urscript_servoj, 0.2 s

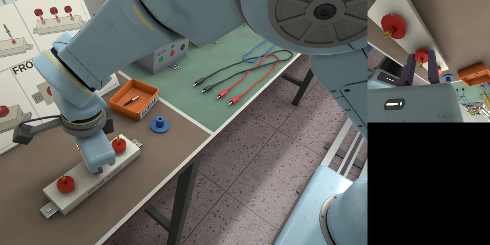R joints -47 43 -30 101 17 52 98, 529 240 48, 0 1 -100, 94 -33 0, 26. Torso joints 462. Camera 232 410 490, 37 -58 -72, -78 -62 11
servoj([-0.8235, 0.7492, -0.5237, 1.7550, 0.2890, 0.9001, 1.7032])
rq_move(161)
set_torso([0.462])

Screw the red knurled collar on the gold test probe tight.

servoj([-0.9155, 0.7860, -0.6730, 1.7757, 0.4116, 0.9533, 2.0785])
rq_move(224)
